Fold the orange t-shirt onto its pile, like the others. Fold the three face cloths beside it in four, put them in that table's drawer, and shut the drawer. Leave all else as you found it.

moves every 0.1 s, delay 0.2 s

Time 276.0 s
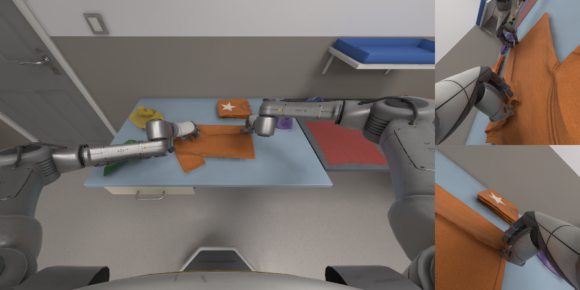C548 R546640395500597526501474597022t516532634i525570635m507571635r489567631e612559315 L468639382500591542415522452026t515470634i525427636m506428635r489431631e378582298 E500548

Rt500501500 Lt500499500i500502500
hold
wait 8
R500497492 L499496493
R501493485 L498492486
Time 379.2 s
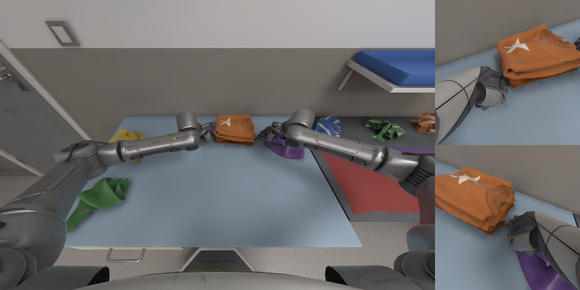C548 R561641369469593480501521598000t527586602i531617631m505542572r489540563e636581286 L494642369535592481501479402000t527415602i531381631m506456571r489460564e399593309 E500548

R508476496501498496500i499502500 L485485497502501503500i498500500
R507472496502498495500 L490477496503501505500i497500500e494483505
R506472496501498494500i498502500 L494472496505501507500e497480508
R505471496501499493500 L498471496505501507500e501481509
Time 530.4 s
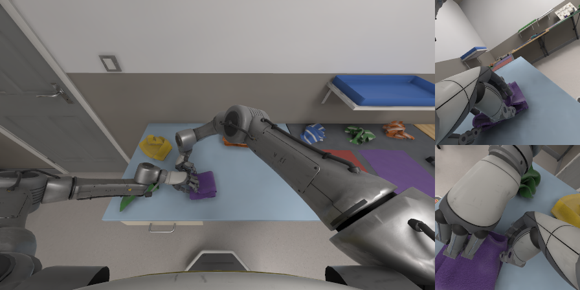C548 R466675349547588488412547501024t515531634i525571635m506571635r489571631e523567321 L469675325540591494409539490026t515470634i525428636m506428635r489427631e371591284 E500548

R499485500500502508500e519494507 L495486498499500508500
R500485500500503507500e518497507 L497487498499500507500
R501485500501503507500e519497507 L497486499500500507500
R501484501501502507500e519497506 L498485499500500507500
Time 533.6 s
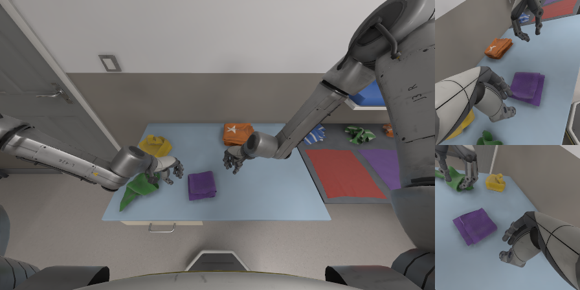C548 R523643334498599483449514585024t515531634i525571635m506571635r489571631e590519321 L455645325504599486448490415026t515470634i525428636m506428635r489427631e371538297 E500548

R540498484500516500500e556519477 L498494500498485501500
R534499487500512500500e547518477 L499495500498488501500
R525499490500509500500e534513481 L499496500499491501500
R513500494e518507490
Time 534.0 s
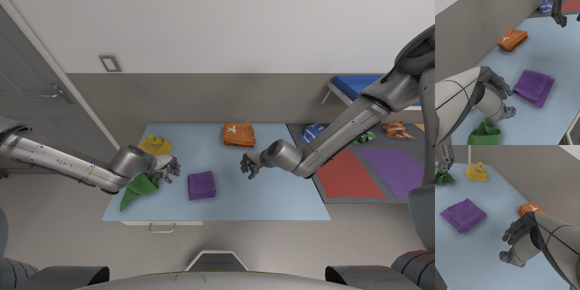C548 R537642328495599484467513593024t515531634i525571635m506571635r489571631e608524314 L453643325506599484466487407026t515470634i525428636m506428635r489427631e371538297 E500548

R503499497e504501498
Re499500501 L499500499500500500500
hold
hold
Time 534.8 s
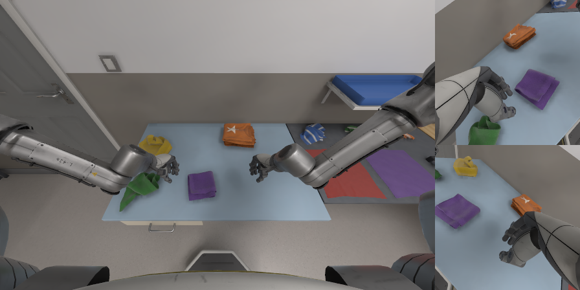C548 R544642326494599484475514596024t515531634i525571635m506571635r489571631e617528309 L453642325507598484474486404026t515470634i525428636m506428635r489427631e371537297 E500548

B500521500
B500533500
B500542500
B500551500
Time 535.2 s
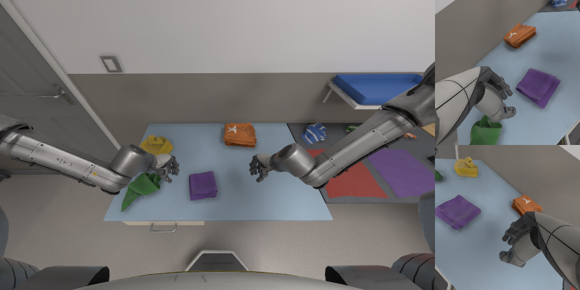C548 R543642326493599484474513596024t515531634i525571635m506571635r489571631e613528309 L452642325506598484474486404026t515470634i525428636m506428635r489427631e367537297 E500548

B500558500
B500563500
B500566500
B500568500
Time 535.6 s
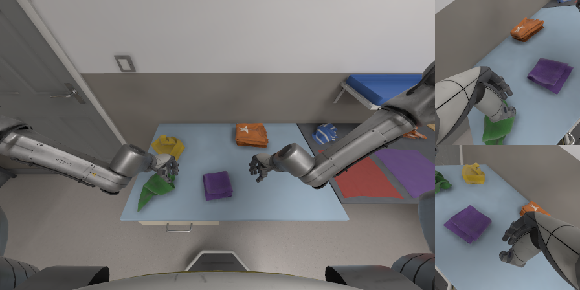C548 R544642326493599484474514596024t515531634i525571635m506571635r489571631e614528309 L453642326507598484474486404026t515470634i525428636m506428635r489427631e368537297 E500548

B500568500
B500565500
B499562500
B499555500
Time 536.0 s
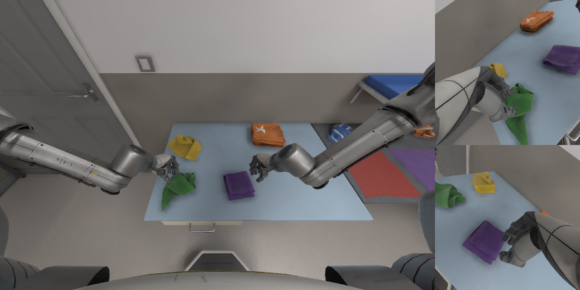C548 R544642326494599484474514596024t515531634i525571635m506571635r489571631e618528309 L453642325507598484474486404026t515470634i525428636m506428635r489427631e372537297 E500548

B500547500
B500538501
B500528500
B500516500
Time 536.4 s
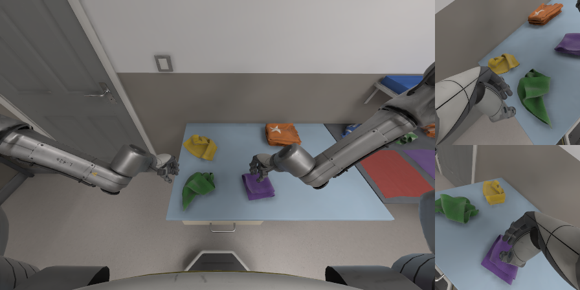C548 R545642326494599484475514596024t515531634i525571635m506571635r489571631e617528309 L453642326507598484474486404026t515470634i525428636m506428635r489427631e371537298 E500548

hold
hold
hold
hold
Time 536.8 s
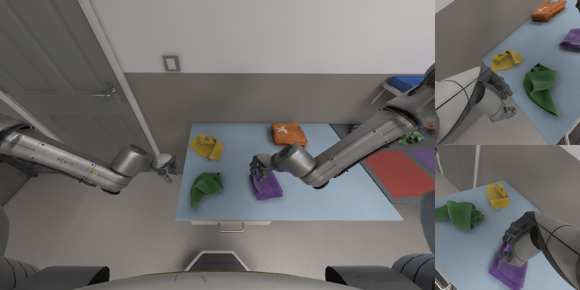C548 R545642326494599484475514596024t515531634i525571635m506571635r489571631e619528308 L454642325507598484474486405026t515470634i525428636m506428635r489427631e373537298 E500548

hold
hold
hold
hold
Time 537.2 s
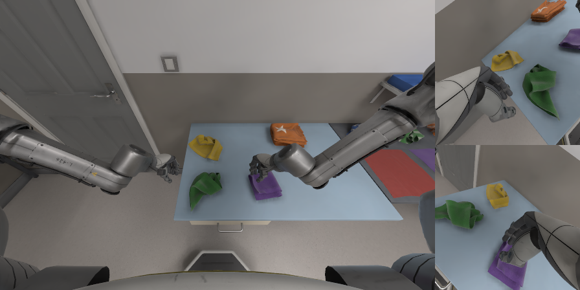C548 R544642326494599484474514596024t515531634i525571635m506571635r489571631e617528309 L453642326507598484474486404026t515470634i525428636m506428635r489427631e371537297 E500548

hold
R492501503499499500500t500498500i500502500m500502500r500502500e495505505 L501502495500496500500t500502500i500498500m500498500r500498500
R482502507498498500500e489508510 L502505490500492499500t499506500i500494500m500495500r500495500
R472504511496498499500e482510516 L503509486500489498500t499508500i500493500m500493500r500493500
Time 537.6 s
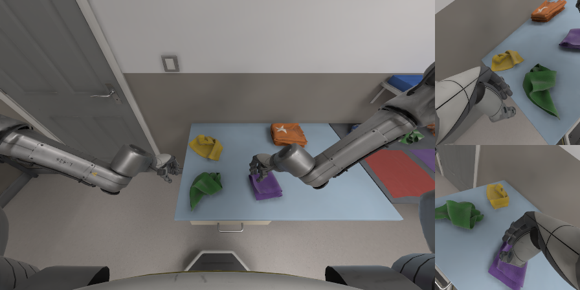C548 R544642326494599484474514596024t515531634i525571635m506571635r489571631e617528309 L453642325507598484474486404026t515470634i525428636m506428635r489427631e371538297 E500548

R466505514495497499500t500499500e475512519 L504511484500486498500i500494500
R464507515495497500500e474515519 L505512484500484498500
R465507515495497500500e476516517 L506512483500484498500
R467507514495497500500 L507512484500484499500
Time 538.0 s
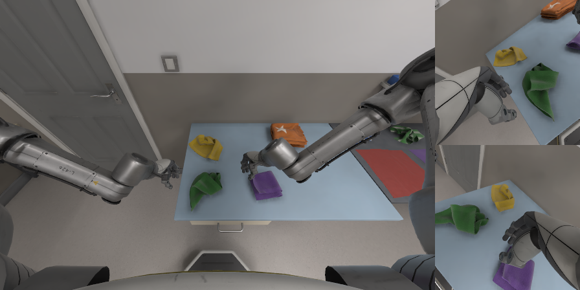C548 R534644330495598478471519594027t515529634i525572635m506573635r489573631e610531315 L454646321511598485489486402039t514477634i525421636m507422635r489421631e371545298 E500548

R469507513496497499500 L507512485500484499500
R469507513496497499500 L507513487501484498500
R470508512496497500500 L508514488501485498500
R471508513496497500500e461499512 L508514488500484498500
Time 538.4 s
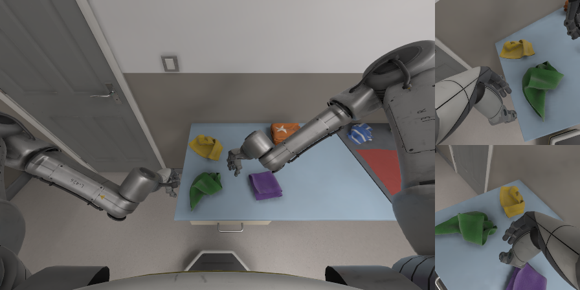C548 R518648337498595470467528590028t515529634i525573635m506573635r489573631e593535324 L457652314518598489515486402041t514478634i525420636m507421635r489420631e375560301 E500548

R473509513496498500500e460499510 L509513490500484498500e510539498
R474508513497499500500e461500509 L510513490501484498500e507545493
R474508512497499500500 L510513491501484499500e509546491
R475509512497499499500 L511513491501484499500e513542494
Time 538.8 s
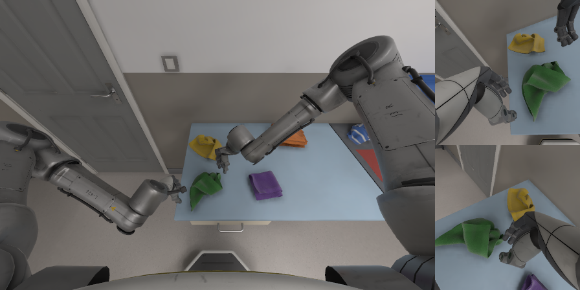C548 R507651342499593463464534587028t515529634i525573635m506573635r489573631e581534327 L460657310522597493535486407042t514478634i525420636m507421635r489420631e378572302 E500548

R476510512498499499500e466508504 L512514492501484498500e514540492
R478512510498499500500e475516503 L513515492501484498500e514543487
R481513507497499500500e481521503 L513516493501485498500e514545482
R484517503497499500500e486525502 L513519493501487498500e514543479
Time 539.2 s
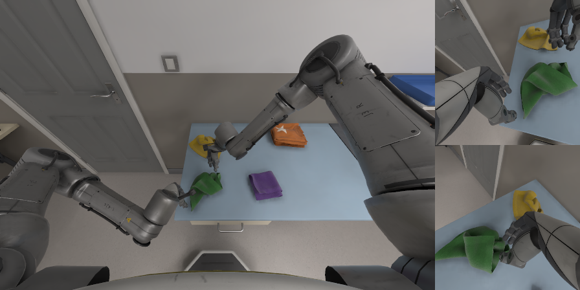C548 R495656348501591458463539584028t515529634i525573635m506573635r489573631e563537330 L466664307526596501557485419042t514478634i525420636m507421635r489420631e385595297 E500548

R486519499e487526502 L512521494501489499500e513539478
R490520496500500500500e490523501 L510519495e510531478
R495518494 L508515496500498500500e506523481
R498511496 L504509498e502512489
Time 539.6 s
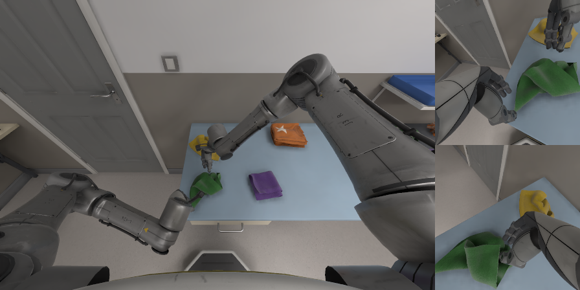C548 R488664349502589455462542582028t515529634i525573635m506573635r489573631e557547331 L470672305528596506571484431042t514478634i525420636m507421635r489420631e390612287 E500548

hold
hold
hold
R501501498 L501501499e500503497
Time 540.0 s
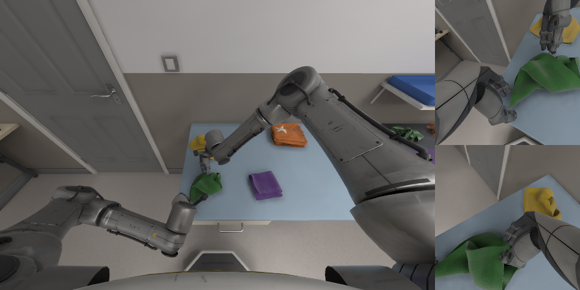C548 R486668348502589455462542582028t515529634i525573635m506573635r489573631e557550331 L472675305527596506571484432042t514478634i525420636m507421635r489420631e390615285 E500548

R502504497 L501503499501500500500e500506493
R502506496 L502505499e500508490
R502507495 L502506500e500507490
R502507493500499500500 L502507500e500505494
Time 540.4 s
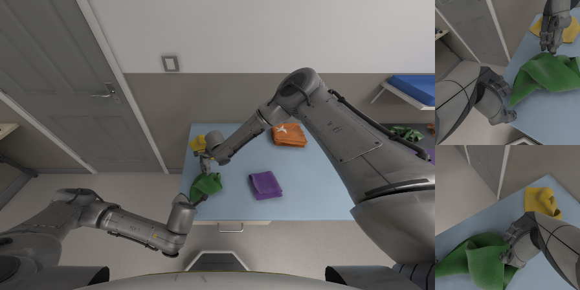C548 R487669347502589455462542582028t515529634i525573635m506573635r489573631e557550331 L472676305527596507571485431042t514478634i525420636m507421635r489420631e390616283 E500548

R502506492 L502507500e500503498
R502504493500500500500 L502505500e500501500
R502502495 L501504499
hold
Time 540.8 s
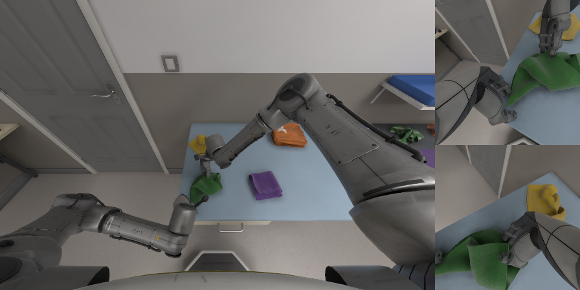C548 R487673345502589455461542582028t515529634i525573635m506573635r489573631e558554331 L472680305528596507571485431042t514478634i525420636m507421635r489420631e391619280 E500548

R502500498 L501500499
hold
hold
Rt500501500i500498500m500498500r500498500 Lt501497500i500502500m500502500r500502500
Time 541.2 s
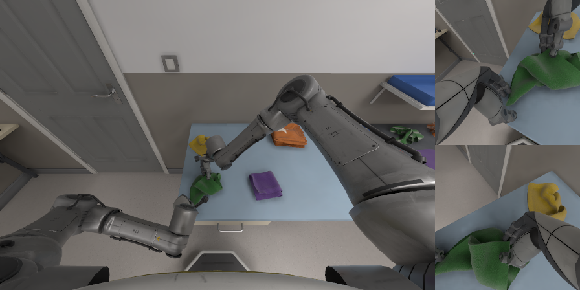C548 R488673344502589455462542582028t515529634i525573635m506573635r489573631e559555331 L472681305528596507571485431042t514478634i525420636m507421635r489420631e391619280 E500548

Rt501504500i500495500m500495500r500495500 Lt501493500i500506500m500505500r500505500
Rm500495500 Lr500505500
Rt501504500i500495500m500495500r500495500 Lt501495500i500506500m500505500r500505500
Rt500503500i500495500m500495500r500495500 Lt501495500i500506500m500505500r500505500
Rt500503500i500495500m500495500r500495500 Lt501496500i500506500m500505500r500505500
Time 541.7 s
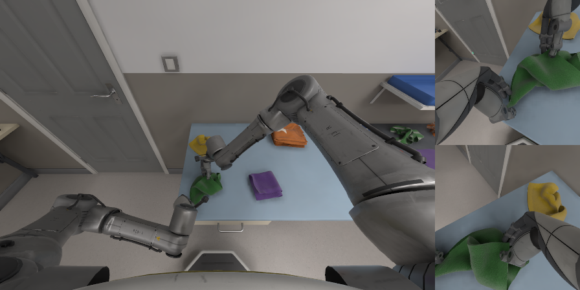C548 R488673344502589455462542582019t516533634i525568635m506568635r489568631e559555331 L472681305528596507571485431029t515472634i525426636m506426635r489425631e391619280 E500548

Rt500503501i500495500m500495500r500495500 Lt501496500i500506500m500505500r500505500
Rt501503501i500494500m500495500r500495500 Lt501496500i500506500m500505500r500505500
Rt501504500i500494500m500495500r500495500 Lt501496500i500506500m500505500r500505500
Rt501506500i500494500m500495500r500495500 Lt501495500i500506500m500505500r500505500
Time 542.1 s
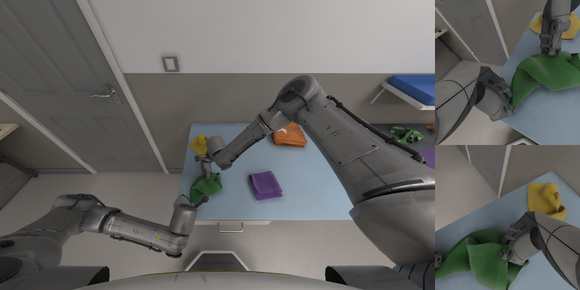C548 R488673344502589455462542582009t516536635i525561636m506561636r489562631e559555331 L472681305528596507571485431018t516467634i525433636m506432635r489431631e391619280 E500548

Rt501506500i500494500m500494500r500495500 Lt501495500i500506500m500505500r500505500
Rt501505500i500494499m500494500r500495500 Lt501495500i500506500m500505500r500505500
Rt501507499i500494498m500494499r500494500 Lt501495500i500507499m500505500r500506500
Rt501508499m500495499 Lt501495500i500507499m500505500r500506500
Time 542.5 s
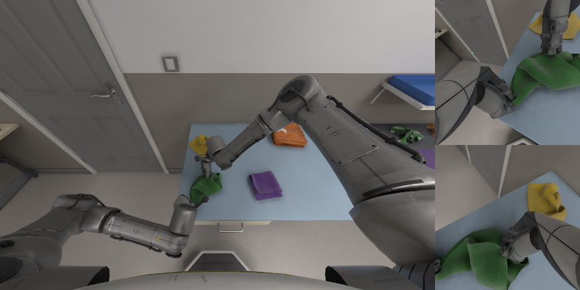C548 R488673344502589455462542582000t517540635i525556636m507556636r489556632e559555331 L472681305528596507571485431006t517461634i525440636m506438635r489438632e391619280 E500548

Rt501511497i498494498m500496498 Lt501495500i500507499m500505500r500506500
Rt502519493i497490496m499494496 Lt501494500m500506500r500506500
Rt503526490i496486494m499491495 Lt501497499m500507499r500506500
Rt503526490 Lt501493499m500503499
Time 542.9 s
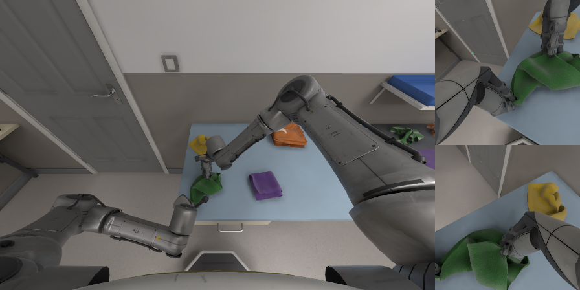C548 R488673344502589455462542582000t517540636i526554636m507555636r489552632e559555331 L472681305528596507571485431001t516461636i526444636m507442637r489445632e391619280 E500548

Rt503525490 Lt502485495i497508497m500505497
Rt503524491i495487495 Lt503477492i496512495m499506496
Rt503524491 Lt503472490i496515494m499508496
Rt503524491 Lt503472490
Rt503525490 Lt503472490
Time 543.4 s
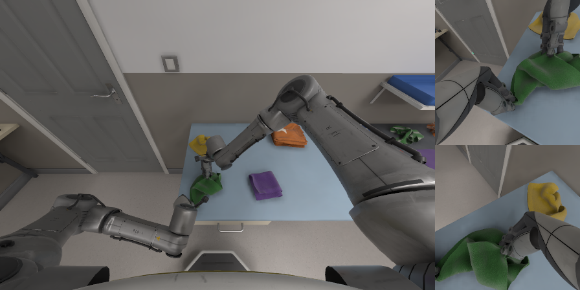C548 R488673344502589455462542582000t517542635i527553636m507554636r489552632e559555331 L472681305528596507571485431000t516461636i525446636m507445636r489449632e391619280 E500548

Rt503525490 Lt503473490
Rt503525490 Lt503473490i493513495
Rt503525490 Lt503473490
Rt503525490 Lt503473490
Rt503525490 Lt503473490
Rt503525490 Lt503473490
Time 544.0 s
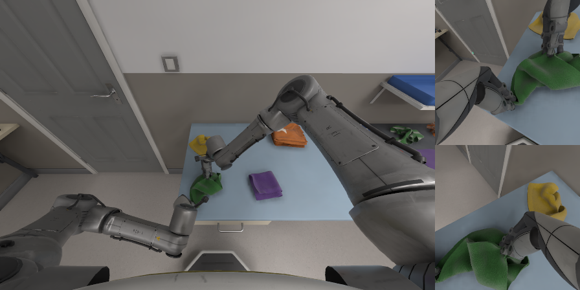C548 R488673344502589455462542582000t517541635i526553635m507554636r489552632e559555331 L472681305528596507571485431000t517460636i527446636m506446635r489449632e391619280 E500548

Rt503525490 Lt503473490
Rt503525490 Lt503473490
Rt503525490 Lt503473490
Rt503525490 Lt503473490
Rt503525490 Lt503473490
Rt503525490 Lt503473490
Rt503525490 Lt503473490
Rt503525490 Lt503473490
R501498498t503525490 L501498499t503473490
R501493498t503525490 L501493501499503499500t503473490
R501487498t503525490 L501486503498506499500t503473490
R502481497t503525490 L500479505498510500500t503473490
R504477496t503525490 L500475506497512500500t503473490e488476518
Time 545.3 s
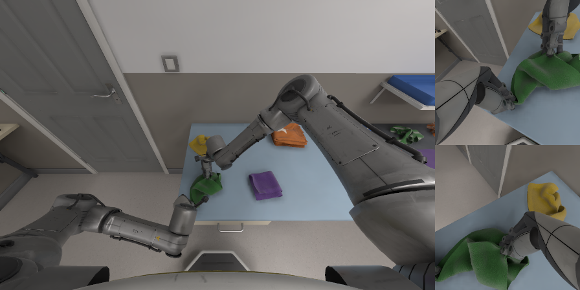C548 R488671344502589455462542582000t517541635i526553635m507554636r489552632e559553331 L472679305529596505569483430000t517459636i526445636m506446635r489449632e389617281 E500548

R506475495t503525490 L501472507496513500500t503473490e488472520
R508475495500501500500t503525490 L501472508496513500500t503473490e489471518
R511475495501503500500t503525490 L501472509496512500500t503473490e490471517
R514476494502503499500t503525490 L500473510496512501500t503473490e491470517
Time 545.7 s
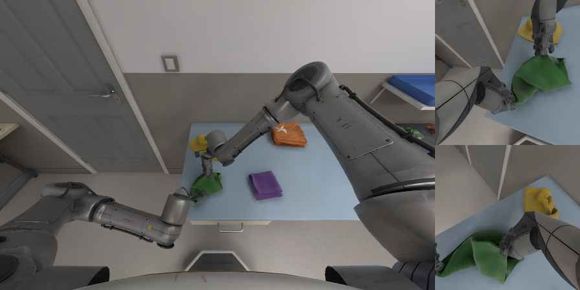C548 R489663343502589455462542582000t517541635i526553635m507554636r489552632e562546331 L472670308529596497558480421000t517460636i526445636m506446635r489449632e386610286 E500548

R518476494502503499500t503525490 L501473511497512501500t503473490e492470516
R520476494501503500500t503525490 L501473511497513501500t503473490e492469515
R521477494501503500500t503525490 L501474511497513501500t503473490e492468514
R522477493501503499500t503525490 L500474511497512501500t503473490e493467513
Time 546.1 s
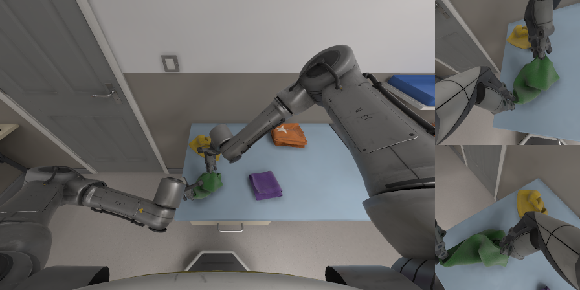C548 R494653341501591458465540585000t517541635i526553635m507554636r489552632e569538330 L472659312527596487543476413000t517460636i526445636m506446635r489449632e382598293 E500548

R523476493501503499500t503525490 L500474511497512500500t503473490
R522477493501503500500t503525490 L502474510497512500500t503473490i496515494e494476507
R521478492501504499500t503525490 L502474509497511501500t503473490e498515490
R520478491501504499500t503525490 L501475508498509502500t503473490m500506497e505550476
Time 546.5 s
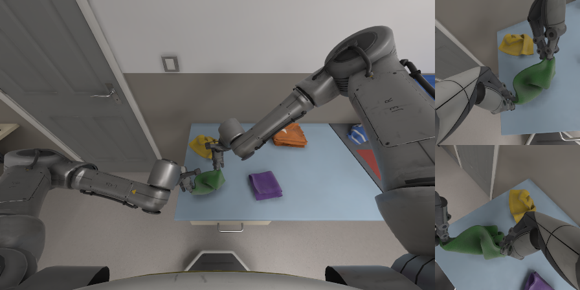C548 R503644339499591460469538587000t517541635i526553635m507554636r489552632e579530327 L472648316523595478527473408000t517460636i526445636m506447635r489449632e379585298 E500548

R519478490501504499500t503525490 L499477506498507501500t503473490e511552477
R519478490501505498500t503525490 L499477506498506501500t503473490e513532490
R520479489501505498500t503525491 L500477506499506502500t503473490e511512502
R520479489501504498500t503525491 L501477506499507502500t503473490e507496510
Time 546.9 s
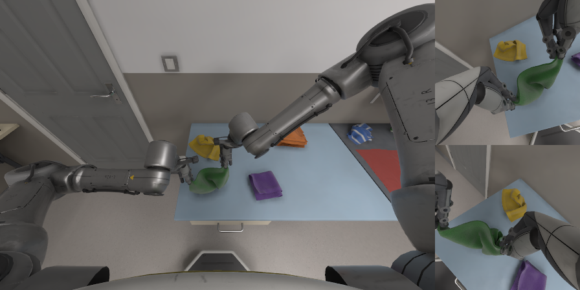C548 R511634336497592462475536590000t517541635i526553635m507554636r489552632e589522323 L472637320518594472514469406000t517460636i528446636m507447635r489449632e380596292 E500548

R519479489501504499500t503525490 L502476506499507502500t503473490
R518478489501505499500t503525490 L501475506498507502500t503473490
R518478489501505498500t503525490m499491496 L501474505499506501500t503473490e499470517
R517478490500505498500t503525491e511478484 L501474504499506501500t503473490e496463516
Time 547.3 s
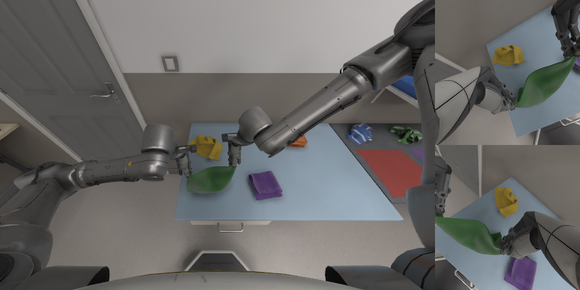C548 R520624331496593464483535592000t517542636i526553635m507554636r489552632e598513315 L472626323512594468504467406000t517460636i528446636m507447635r489449632e383595296 E500548

R517477491500505498500t503525491e510477483 L501473504499505501500t503473490e499468515
R516477491500505499500t503525490e510479482 L502474504499504501500t503473490e502477513
R513480493500504499500t503525490i495487494 L502478503500503501500t503473490e503479511
R509485495500503499500t503525490 L502483502500502501500t503473490e500481508
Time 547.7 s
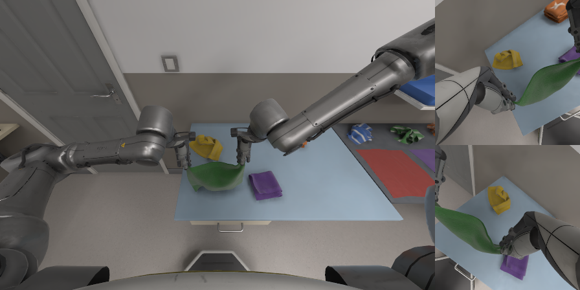C548 R527615328495594465491534594000t517542636i526553635m507554637r489552632e604504308 L472616325508594465497466406000t517460636i528446636m507447635r489449632e383582303 E500548

R504492497t503525490 L501491501t503473490e499489504
Rt503525490 Lt503473490
Rt503525491i499485494 L500499499t503473490
Rt503525491 Lt503473490
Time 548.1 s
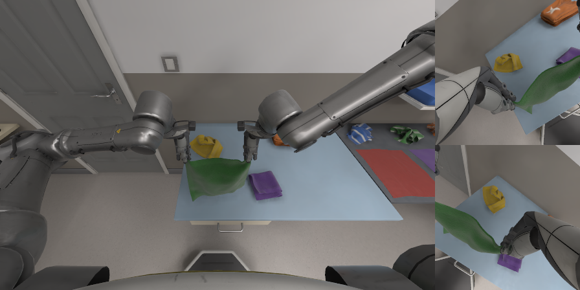C548 R530610327495594466495534594000t517542635i523555636m507554636r489552632e605501305 L472610327506594465495466406000t517460636i528446636m507447635r489449632e382577305 E500548

Rt503525491 Lt503473490
R501499498t503525490i494487494 Lt503473490
Rt503525490i493488495 Lt503473490
Rt503525490 Lt503473490
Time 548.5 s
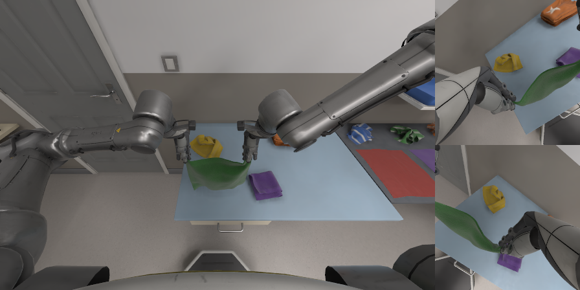C548 R530610326495594465495534594000t517542636i529552635m507554637r489552632e605501305 L472610326506594465495465406000t517460636i528446636m507447635r489449632e383576305 E500548

Rt503525490 Lt503473490
Rt503525490 Lt503473490
R499500499t503525490 L499500499t503473490
Rt503525490 Lt503473490
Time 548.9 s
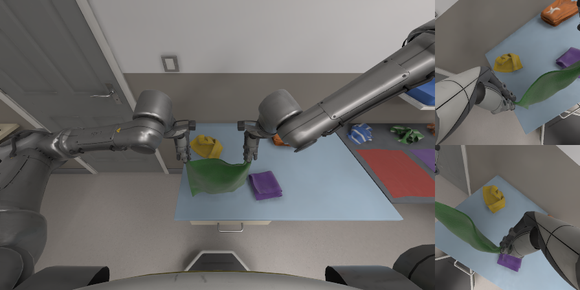C548 R530610326495594465495534594000t517543636i525553635m507554637r489552632e606501304 L472610327506594465495465406000t517460636i528446636m507447635r489449632e383576305 E500548

Rt503525490 Lt503473490
Rt503525490 Lt503473490
Rt503525490 Lt503473490
Rt503525490 Lt503473490
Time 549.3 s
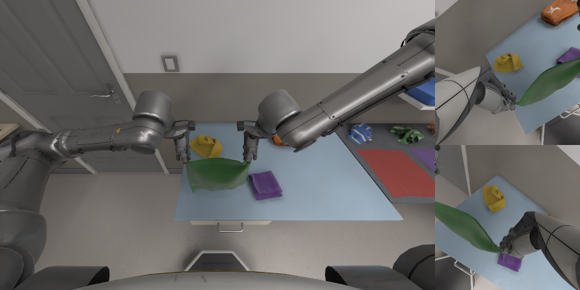C548 R530610326495594465495534594000t517543636i525553635m507554637r489552632e605501305 L472610327506594465495465406000t517460636i528446636m507447635r489449632e382577305 E500548

Rt503525490 Lt503473490
Rt503525490 Lt503473490
Rt503525490 Lt503473490
Rt503525490 Lt503473490
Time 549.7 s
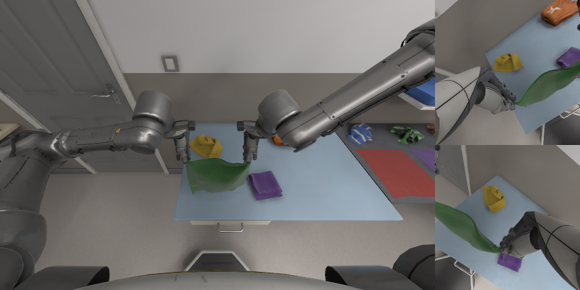C548 R530610326495594465495534594000t517543636i525553635m507554637r489552632e605501305 L472610327506594465495465406000t517460636i528446636m507447635r489449632e382577305 E500548

Rt503525490 Lt503473490
Rt503525490 Lt503473490
Rt503525490 Lt503473490
Rt503525490 Lt503473490
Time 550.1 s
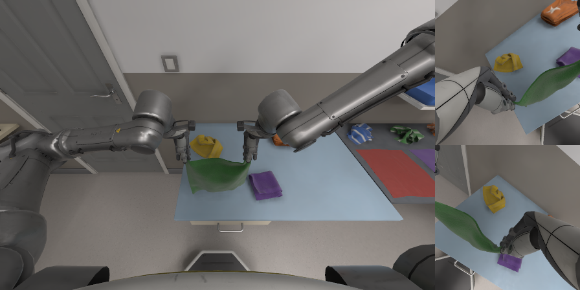C548 R530610326495594465495534594000t517543636i525553635m507554637r489552632e605501305 L472610327506594465495465406000t517460636i528446636m507447635r489449632e382577305 E500548

Rt503525490 Lt503473490
Rt503525490 Lt503473490
Rt503525490 Lt503473490
Rt503525490 Lt503473490
